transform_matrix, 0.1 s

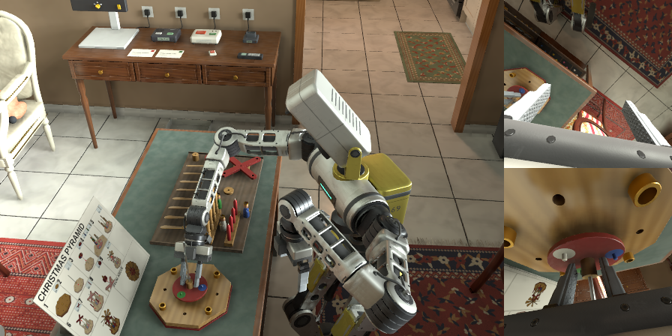R 534 -58 866, 32 56 -76, -87 50 0, 35. L 311 230 1150, 0 0 -100, 0 100 0, 110. Base. Camera 657 1003 2097, -24 -76 -60, -95 32 -2
right matrix: -0.384 -0.865 0.323 0.534 -0.660 0.502 0.560 -0.058 -0.646 0.002 -0.763 0.866; gripper: 0.035
left matrix: -1.000 0.000 0.000 0.311 0.000 1.000 0.000 0.230 0.000 0.000 -1.000 1.150; gripper: 0.110
base: 0.000 0.000 0.000

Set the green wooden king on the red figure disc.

right matrix: -0.384 -0.865 0.324 0.534 -0.661 0.502 0.558 -0.057 -0.645 0.000 -0.764 0.866
